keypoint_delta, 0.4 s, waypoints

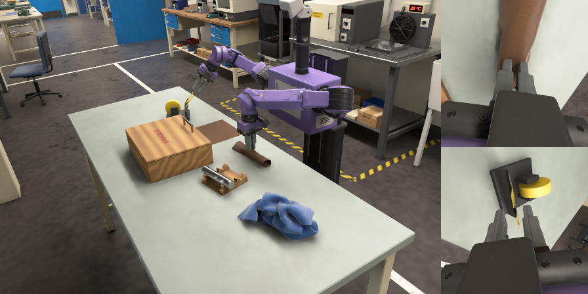R -165 605 1727, -62 78 -5, -78 -62 -7, 25. L 72 719 1284, 0 100 0, 86 0 51, 10. Base. Camera 1644, -4 48 87, 100 8 0

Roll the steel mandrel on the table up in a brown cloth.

R500500500 L488501493504501503496501498 B500500500
